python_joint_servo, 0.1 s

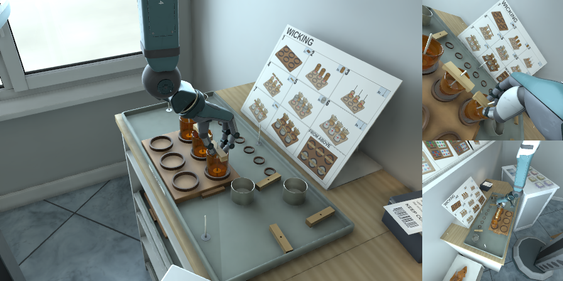R joints -10 73 109 -42 -11, 535 96 102, 8 -10 -99, 94 33 4, 12, tips 15 32 124, 21 59 126, 4 59 125. Torso joints 936. Camera 426 -598 627, 11 81 -58, 99 -13 0
arm.servo_j([-0.182, 1.277, 1.895, -0.728, -0.193])
arm.gripper.move(0.012)
arm.move_thumb(0.015, 0.032, 0.124)
arm.move_index(0.021, 0.059, 0.126)
arm.move_middle(0.004, 0.059, 0.125)
torso.move(0.936)

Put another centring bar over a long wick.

arm.gripper.move(0.019)
arm.move_thumb(0.015, 0.028, 0.124)
arm.move_index(0.021, 0.063, 0.126)
arm.move_middle(0.004, 0.063, 0.125)
